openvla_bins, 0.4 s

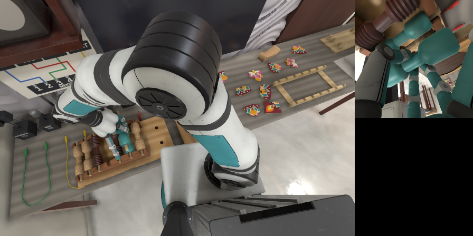R -238 51 686, 29 31 91, 89 -44 -13, 19, tips 0 -19 146, 112 -37 129, 10 14 152, -10 14 152, -113 -37 129. Base. Camera 843, 0 -44 -90

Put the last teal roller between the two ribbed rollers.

74 160 126 130 130 127 6 128 122 132 128 128 128 128 128 128 128 128 128 128 128 128 128 128 128
